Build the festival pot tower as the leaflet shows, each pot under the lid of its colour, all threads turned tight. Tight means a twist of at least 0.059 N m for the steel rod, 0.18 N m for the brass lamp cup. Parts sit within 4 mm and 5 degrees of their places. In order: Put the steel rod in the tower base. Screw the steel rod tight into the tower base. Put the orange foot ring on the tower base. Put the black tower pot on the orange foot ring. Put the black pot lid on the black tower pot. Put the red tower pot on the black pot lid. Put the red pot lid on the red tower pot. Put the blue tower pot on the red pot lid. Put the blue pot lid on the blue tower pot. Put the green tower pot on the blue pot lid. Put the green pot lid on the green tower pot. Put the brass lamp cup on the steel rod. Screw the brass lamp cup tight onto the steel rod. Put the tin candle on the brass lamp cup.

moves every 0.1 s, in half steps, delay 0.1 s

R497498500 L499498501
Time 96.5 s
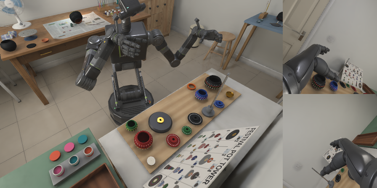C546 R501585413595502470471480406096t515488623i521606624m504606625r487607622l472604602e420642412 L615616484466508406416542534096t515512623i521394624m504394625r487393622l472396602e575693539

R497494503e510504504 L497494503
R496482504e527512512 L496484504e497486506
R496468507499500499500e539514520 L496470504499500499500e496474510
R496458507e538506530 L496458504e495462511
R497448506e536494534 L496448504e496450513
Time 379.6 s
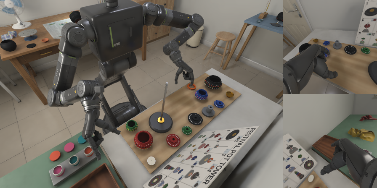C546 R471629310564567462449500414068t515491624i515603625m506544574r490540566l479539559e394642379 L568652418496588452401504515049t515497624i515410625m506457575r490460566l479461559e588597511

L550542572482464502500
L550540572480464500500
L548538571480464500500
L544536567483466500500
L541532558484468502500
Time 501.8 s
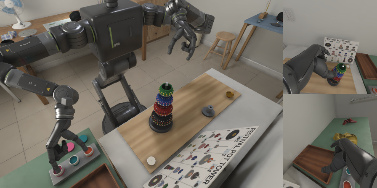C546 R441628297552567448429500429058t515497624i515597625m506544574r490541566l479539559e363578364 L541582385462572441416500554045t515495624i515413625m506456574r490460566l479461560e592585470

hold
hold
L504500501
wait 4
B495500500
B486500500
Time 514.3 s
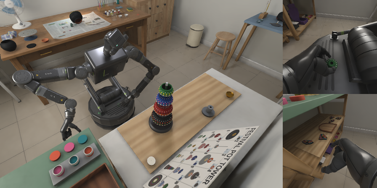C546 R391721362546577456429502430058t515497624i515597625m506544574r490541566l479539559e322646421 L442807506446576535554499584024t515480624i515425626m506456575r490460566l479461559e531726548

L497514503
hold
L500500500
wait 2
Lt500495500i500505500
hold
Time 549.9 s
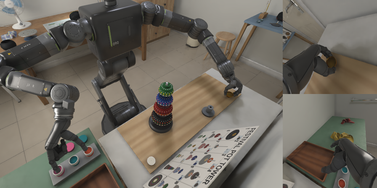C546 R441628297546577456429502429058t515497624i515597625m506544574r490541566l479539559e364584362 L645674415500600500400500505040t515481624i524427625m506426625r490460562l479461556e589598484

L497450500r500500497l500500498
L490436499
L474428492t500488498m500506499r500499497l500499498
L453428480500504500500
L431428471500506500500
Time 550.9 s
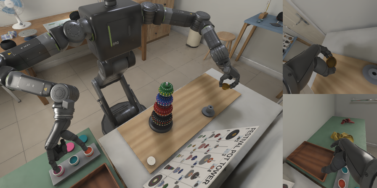C546 R441628297546577456429502429058t515497624i515597625m506544574r490541566l479539559e364584362 L622645405501600499401501511040t515481624i523427625m506426625r490459556l478459551e591588488

L407434458501510501500
L407432458500510500500
L404432458499510501500e499476452
L406434460501508501500
L406434460501508501500
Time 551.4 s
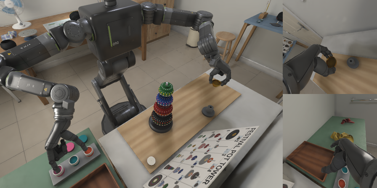C546 R441628297546577456429502429058t515497624i515597625m506544574r490541566l479539559e364584362 L597628394501600500402501519040t515481624i524427625m506426625r490457556l478458551e591582477

L408434460501508501500
L406434460499508501500e486468431
L406432460500508500500e483444431
L407434461500510500500e479418435
Re500500500 L409432463501510501500e470402436
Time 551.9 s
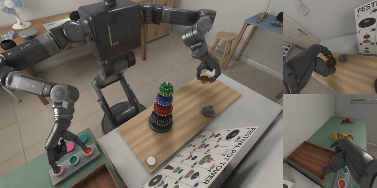C546 R441628296546577456429502429058t515497624i515597625m506544574r490541566l479539559e364584362 L574612385501600500403501526040t515481624i524427625m506426625r490457556l478458551e587572461

L409434463501508501500e460396437
L407432461500508500500e450390442
L409438463499508501500e441396443
L409442463499508501500t502488498i499506499e436408448
L413454464499508501500e437428451
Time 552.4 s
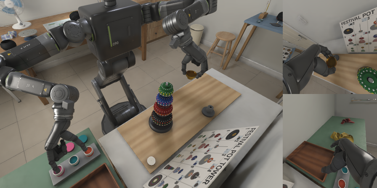C546 R441628296546578456429502429058t515497624i515597625m506544574r490541566l479539559e364584362 L554599376500600500405500532040t515481624i524427625m506426625r490457556l478458551e578552449

L419470467500506500500e441454449
L423484468500506500500
L424494469500506500500
L436500472499506501500
L449502479
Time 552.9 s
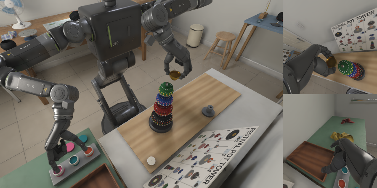C546 R441628296546577456429502429058t515497624i515597625m506544574r490541566l479539559e364584362 L533594367501600500407500537040t516481624i524427625m506426625r490457556l478458551e563541435

L467500488
L484498496500502500500
hold
hold
hold
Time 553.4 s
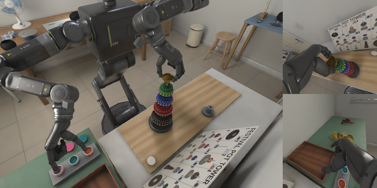C546 R441628296546577456429502429058t515497624i515597625m506544574r490541566l479539559e364584362 L528594365500600500408500538040t516481624i524427625m506426625r490457556l478458551e560542432

hold
L502498504
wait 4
L501500501
L501504501501500501500t500488498
L501508501
L500510503
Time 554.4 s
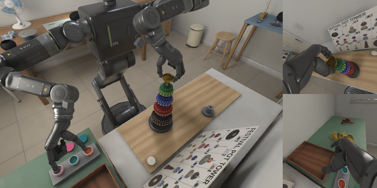C546 R441628296546577456429502429058t515497624i515597625m506544574r490541566l479539559e364584362 L529595365500600500408500538040t516481624i524427625m506426625r490457556l478458551e560542432

L500510503
L500510503
hold
hold
hold
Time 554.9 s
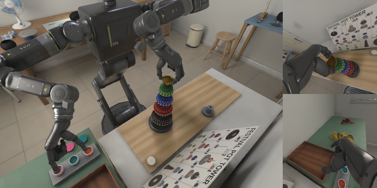C546 R441628296546577456429502429058t515497624i515597625m506544574r490541566l479539559e364584362 L528598365500600501408499539040t516481624i524427625m506426625r490457556l478458551e560544432

hold
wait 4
L502498504500516500500
L502498504500538500500
L502498504500570503500
L502498504500594503500
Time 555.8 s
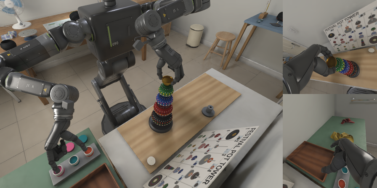C546 R441628296546577456429502429058t515497624i515597625m506544574r490541566l479539559e364584362 L528598365500600501419499558040t516481624i524427625m506426625r490457556l478458551e565545436

L502498504500608500500e565526565
L500498506500614500500t498488498m501505499
L499498504500616500500
L500498506499614501500
L502498504499612501500
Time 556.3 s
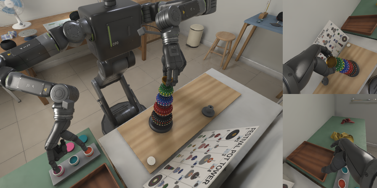C546 R441628296546577456429502429058t515497624i515597625m506544574r490541566l479539559e364584362 L528598365501600502487498599040t515481624i524427625m506426626r490457556l478458551e577551447

L502498504499608501500
L502498504500608503500
L503498503500608503500e495550473
L503498503501610501500
L503498503500612500500
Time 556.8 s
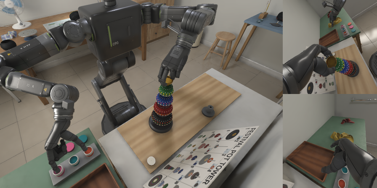C546 R441628296546577456429502429058t515497624i515597625m506544574r490541566l479539559e364584362 L528598365501600501569498572040t515480624i524427625m507425626r490457556l478458551e581565449

L502498504500614500500t501489498m500507498
L502498504500616500500e440510418
L503498503501616501500
L501498501501610501500e419484417
L500498503501578501500
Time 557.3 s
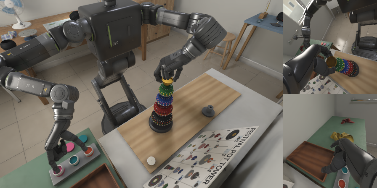C546 R441628296546578456429502429058t515497624i515597625m506544574r490541566l479539559e364584362 L529598365501600499599499487040t515480624i524426625m507425625r490457556l478458551e570570432

L502496504500540500500
hold
hold
hold
L500498503500496497500t501493499i499504499m500504499
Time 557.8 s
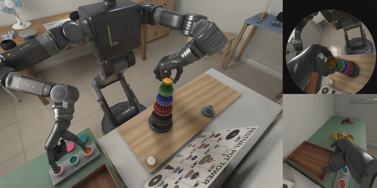C546 R441628296546577456429502429058t515497624i515597625m506544574r490541566l479539559e364584362 L529598365500600500592500462040t515481624i524427625m507425625r490457556l478458551e562568425

L500498503499492499500t500499500i500501500m500501500e506492506
L500498503500486500500t500501500i500499500m500499500
L502498504500478500500t500501500i500498500m500498500
L500498503500446500500t501502500i500498500m500498500
L500498503500410500500t501502500i500497500m500498500e564508566
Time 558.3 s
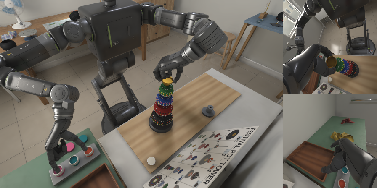C546 R441628296546577456429502429058t515497624i515597625m506544574r490541566l479539559e364584362 L529598365501600500596499473044t515482624i524425625m507423626r490457556l478458551e564568427

L502498504499386501500t500506500i500494500m500495500r500502502l500501502
L502496504499380501500t500505500m500496500r500501504l500501503e567486589
L499498504499380501500t500503500r500502507l501502506
L497496503499384501500i499499500r500501506l501501503e536452570
L496494502496390502500r500500504e520430560
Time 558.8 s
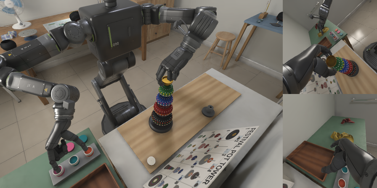C546 R441628297546578456429502429058t515497624i515597625m506544574r490541566l479539559e364584362 L529598365501600501580498560054t515488624i524418625m507419626r490459561l478460555e579566444

L499496501496396502500r500500502l500500502
L500502503499398501500r500500502
L500498503499400501500
L500496503499398501500r500500502l500500502
L500498503499392501500e451434464
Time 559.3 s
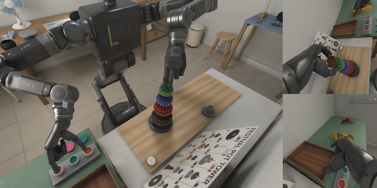C546 R441628296546577456429502429058t515497624i515597625m506544574r490541566l479539559e364584362 L529598365500600501499499600054t515488624i523418625m507419626r490459565l478460558e578548452

L500498500500382500500
L500498500500380500500r500501500l501501501
L500496500500380500500e416458426
L500498503500380500500
L500498503501378499500e402472426
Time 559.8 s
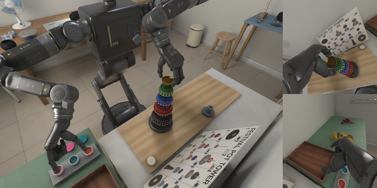C546 R441628296546577456429502429058t515497624i515597625m506544574r490541566l479539559e364584362 L529598365499600500423500564054t515488624i523418625m507419626r490460566l479461560e566538441

L500500503503378500500
L500498503503388500500e429522432
L499498504501428501500
L499500504500468500500
L502498504500494500500
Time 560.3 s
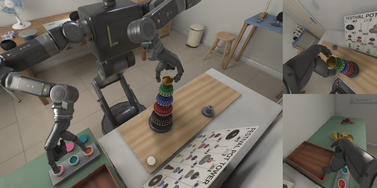C546 R441628296546578456429502429058t515497624i515597625m506544574r490541566l479539559e364584362 L528598365500600499401500488054t515488624i523418625m507419626r490460566l479461560e549538426

hold
Lm500501500
L499498501500502500500t500495500i500505500m500505500e501508496
L500500503500506500500e507514496
L501500501500510500500t500495500i500505500m500506500e507506501
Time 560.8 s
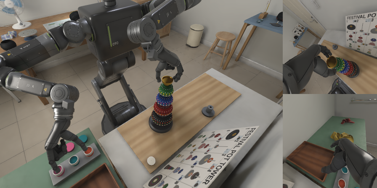C546 R441628296546577456429502429058t515497624i515597625m506544574r490541566l479539559e364584362 L528598365500600500401500487050t515486625i523421625m507421626r490460566l479461560e548539426

L503498503500514500500t500496500i500505500m500506500e503494506
L500496503500540500500t500496500i500505500m500506500
L500498503500578500500t500501500i500505500m500501500
L500498503500606500500t500499500i500501500m500502499e566492558
L502498504500618500500t500493499i500503499m500505498r500499499l500500499
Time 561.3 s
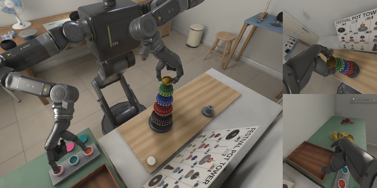C546 R441628296546577456429502429058t515497624i515597625m506544574r490541566l479539559e364584362 L528598365500600500403500523042t515483625i524426626m506426626r490460566l479461560e553538429

L500496503500602500500t500486498i500504499m500507498r500500497l500500497
L500498503499574501500t500484497i499506499m500508498l501500497e549514544
L499498501499550501500i499507499m500509498r500500497
L500496503499540501500t500485497i499508499r500500497l501499497
L500496503500538500500
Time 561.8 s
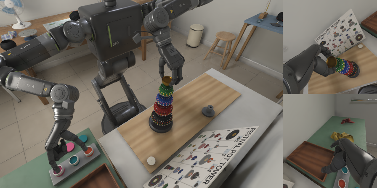C546 R441628296546577456429502429058t515497624i515597625m506544574r490541566l479539559e364584362 L528598365500600500439500579040t516481624i524427625m506427626r490460563l479461557e567540442

L500496503500540500500r500500497
L500498503500558500500r500500497l500500498
L500498503501584501500e543536541
L502498504501600501500r500499497l500500498
L502496504499604501500
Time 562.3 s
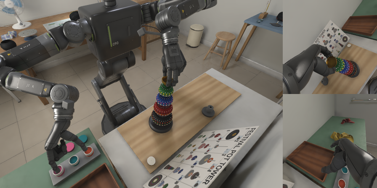C546 R441628296546577456429502429058t515497624i515597625m506544574r490541566l479539559e364584362 L528598365500600501485499599040t515481624i524427625m506427626r491460559l479460553e575546448

L500498503499602501500
L500498503500600500500r499499499l500499499
L500498503500600500500
L500498503500604500500
L502498504500610500500r500498499l500499499
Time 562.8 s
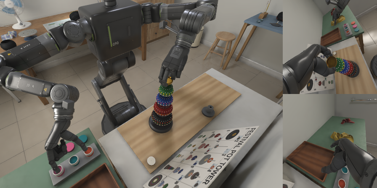C546 R441628296546577456429502429058t515497624i515597625m506544574r490541566l479539559e364584362 L528598365501600501563499578040t515481624i524427625m506427626r490459556l479459551e581560450

L502498504500614500500
L500498503500620500500
L500498503500620500500e427504408
L500498503500620500500
L502496504500592500500
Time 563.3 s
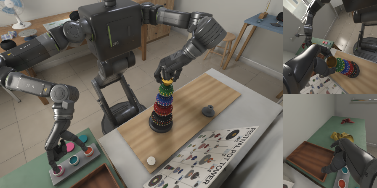C546 R441628296546577456429502429058t515497624i515597625m506544574r490541566l479539559e364584362 L528598365500600500600500493039t516481624i524427626m506427626r490457556l478458551e571569434

L500496503500552497500
L502496504
L502496504500502497500
Lt500487498i499506499m500508498
hold
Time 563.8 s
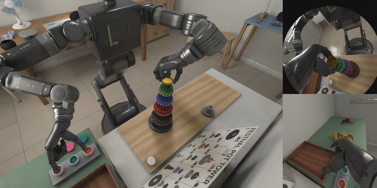C546 R441628296546577456429502429058t515497624i515597625m506544574r490541566l479539559e364584362 L528598365500600500592500462040t516481624i524427626m506427626r490457556l478458550e562568425

hold
hold
L502496504
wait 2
Lt500488498m500507498
L502496504499496499500t500494499i500503499m500504499
L502496504500492500500t500501500i500499500m500500501
L502496504500488500500m500499500
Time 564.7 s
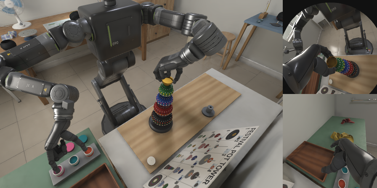C546 R441628296546577456429502429058t515497624i515597625m506544574r490541566l479539559e364584362 L528598365501600500593499464041t515482624i524426625m507426626r490457556l478458550e562568425

L500496503500480500500t500502500i500498500m500499500
L500498503499446499500t500502500i500498500m500498499e542502540
L501498501499410499500t500503500i500497500m500497499
L502498504500386500500t500505500i500494500m500493499r500501502l500501501e576496586
L500498506499380501500t500503500r500502506l501502505
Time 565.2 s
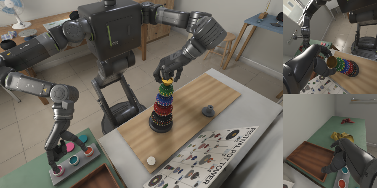C546 R441628296546577456429502429058t515497624i515597625m506544574r490541566l479539559e364583362 L529598365502600500600498505047t515485625i524423626m507423626r490457556l478458551e569568432

L500496506499380501500m500497500r500501505l500502504
L497496503496384502500r500501503l501501506e539454575
L497496503496390502500r500502504l500501504e521432562
L497498503499396501500l501501504
L500498503499398501500l500500502e489426520
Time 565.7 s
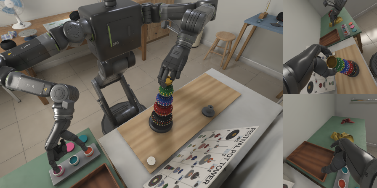C546 R441628296546577456429502429058t515497624i515597625m506544574r490541566l479539559e364584362 L529598365501600501554499584054t515488625i524418626m507419625r490460563l478461558e581560450

L500498503499400501500r500500502
L500498503499398501500l500500501
L500498503500392500500e451434464
L501498501500384500500r500499501
L500496500499380499500e422442434
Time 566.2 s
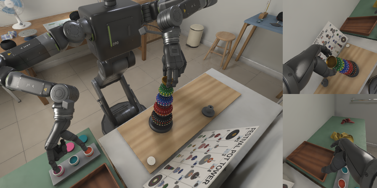C546 R441628296546577456429502429058t515497624i515597625m506544574r490541566l479539559e364584362 L528598365500600501471499596054t515488625i524418626m507419625r490461565l479461560e576544450

L500498500499380499500
L501498501501378499500
L502498504501378501500e410486426
L502500504501378501500
L499498504501388499500e435528432
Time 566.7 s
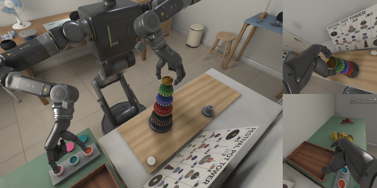C546 R441628296546577456429502429058t515497624i515597625m506544574r490541566l479539559e364584362 L529598365499600499404499529054t515488625i524418626m507419625r490460566l479461560e557535434

L499498504501426499500
hold
L502500504
hold
hold
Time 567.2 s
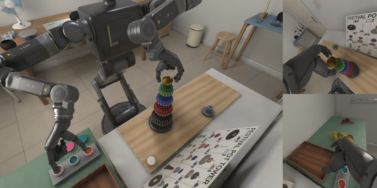C546 R441628297546577456429502429058t515497624i515597625m506544574r490541566l479539559e364584362 L529598365500600500401500487054t515488625i524418625m507419625r490460566l479461560e549539426

hold
hold
L499500501
hold
hold
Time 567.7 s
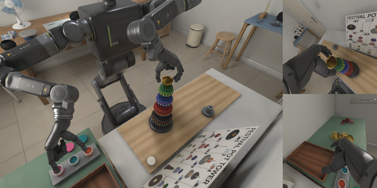C546 R441628296546577456429502429058t515497624i515597625m506544574r490541566l479539559e364584362 L528598365500600500401500487054t515488625i524418626m507419625r490460566l479461560e549539425

hold
L500498503500504500500t500497500i500503500m500504500e503510497
L501498501500508500500t500495500i500505500m500505500e507512498
L501500501500512500500m500505500e507506501
L501498501500520500500t500495500i500505500m500505500e503484511
L500500503500554500500t500496500i500505500m500505500e514462532
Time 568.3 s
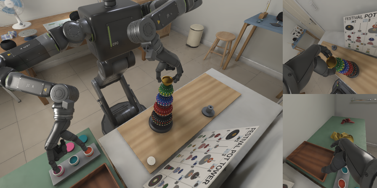C546 R441628296546577456429502429058t515497624i515597625m506544574r490541566l479539559e364584362 L528598365500600500400500493045t515484625i524423626m507424625r490460566l479461560e550541425

L502498504501590501500t500496500i500506500m500501500
L500498506501614501500t500501500i500506500
L500498506499618501500t500495499i499502499m500503499l500500499
L500498503499620501500t500489498i499504499m500507498r500500497l501499498
L500498503500620500500t500484497i499507498m500508498l501500497
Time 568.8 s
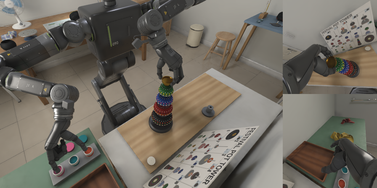C546 R441628297546577456429502429058t515497624i515597625m506544574r490541566l479539559e364584362 L528598365500600501431499572041t516482624i524426625m506425625r490460565l479461559e566538440

L500498503500620500500r500500497l501499497e572546566
L500496503499616501500i499508499m500508498r500500497
L500496503499610501500r500500497l501500498
L501496501500604503500r500500497l500500498
L503496503500600503500e524556509
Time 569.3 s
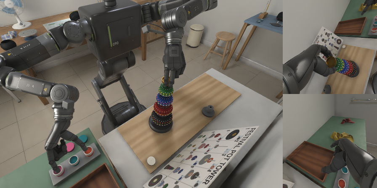C546 R441628296546577456429502429058t515497624i515597625m506544574r490541566l479539559e364584362 L528598365501600501509499600040t516481624i524427626m507426625r490460561l479460555e578548451

L501496501499598501500r500500497l500500498e511550491
L501496501499598501500
L501496501500604500500r500499498l500499498
L501498501500610500500e474548437
L501498501500616500500
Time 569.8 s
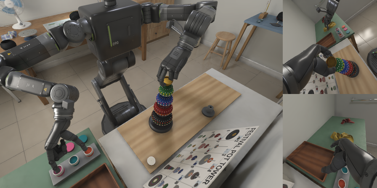C546 R441628296546577456429502429058t515497624i515597625m506544574r490541566l479539559e364584362 L528598365501600501579499561040t516481624i524427626m507426625r491459558l479460553e580562448

L501496501501620501500t498485497r499499499l500499499
L500496500501620501500e421506403
L499498501500616500500
L499496501500582500500r500499499
L499496501501540499500
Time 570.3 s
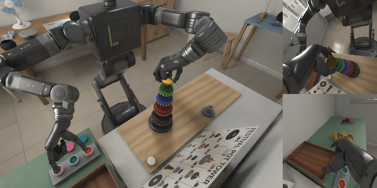C546 R441628296546577456429502429058t515497624i515597625m506544574r490541566l479539559e364584362 L528598365500600499596500471040t517481624i524427626m507426625r490458557l478459552e566567429

hold
hold
hold
L500498503500500500500
hold
hold
